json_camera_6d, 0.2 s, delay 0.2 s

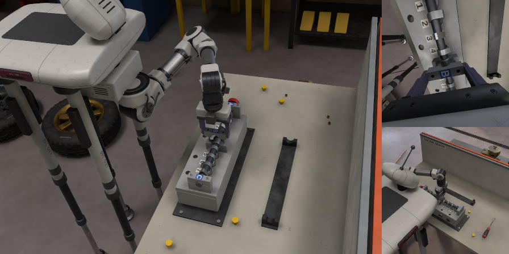R 89 18 1402, 11 73 68, 94 15 -31, 80. Base. Camera 1997, -11 -73 -68
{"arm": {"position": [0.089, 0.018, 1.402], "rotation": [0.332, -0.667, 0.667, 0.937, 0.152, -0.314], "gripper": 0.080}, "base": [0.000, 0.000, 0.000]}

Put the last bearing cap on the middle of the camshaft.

{"arm": {"position": [0.090, 0.025, 1.408], "rotation": [0.332, -0.667, 0.667, 0.937, 0.152, -0.315], "gripper": 0.068}, "base": [0.000, 0.000, 0.000]}
